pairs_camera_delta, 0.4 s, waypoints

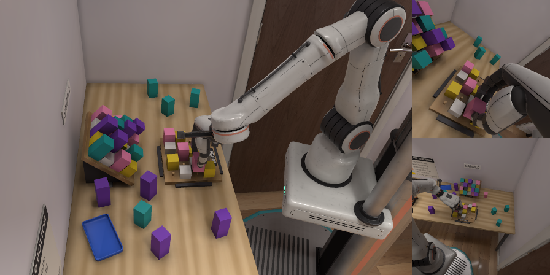R -21 56 1139, -16 71 69, -13 -70 70, 30, tips 20 40 177, 34 90 178, 9 92 177, -15 61 80, -31 59 73. Base. Camera 892, 12 -74 -66

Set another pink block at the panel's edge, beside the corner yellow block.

position x=-4 y=+19 z=+19 rotation rx=-0.1 ry=+0.0 rz=+0.0 grip=-13 thumb thumb_x=+1 thumb_y=+4 thumb_z=-1 index index_x=+0 index_y=-2 index_z=-1 middle middle_x=+0 middle_y=-1 middle_z=+0 ring ring_x=+0 ring_y=+0 ring_z=-1 little little_x=+1 little_y=-1 little_z=+1 | base forward=+0 left=+0 turn_left=+0.0
